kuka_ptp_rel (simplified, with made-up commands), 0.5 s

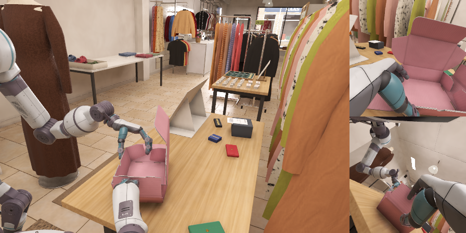R joints 71 35 -30 58 134 -93 -102, 774 -235 103, 5 80 -60, -21 60 77, 32, tips 22 21 154, 22 93 155, 9 54 93. L joints 39 17 -16 117 20 -62 56, 728 65 73, 26 -64 -72, -95 -30 -9, 91, tips 21 5 153, 30 -106 155, 6 -107 155. Torso joints 418. Base. Camera 885 -743 581, 0 92 -38, 100 1 4

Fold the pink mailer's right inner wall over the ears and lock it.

R: PTP_REL {A1 -2.74, A2 0.00, A3 -1.39, A4 8.54, A5 -1.47, A6 7.15, A7 2.44}
R: GRIP(32.0)
R: SET_index({index_x -0.5, index_y 1.2, index_z -0.1})
L: PTP_REL {A1 0.11, A2 0.00, A3 0.02, A4 0.14, A5 -0.01, A6 -0.16, A7 0.04}
L: GRIP(113.9)
L: SET_thumb({thumb_x -0.1, thumb_y 2.9, thumb_z -0.1})
L: SET_index({index_x 0.1, index_y -10.0, index_z -0.6})
L: SET_middle({middle_x -0.1, middle_y -9.2, middle_z 0.2})
SET_torso({t1 -1.1})
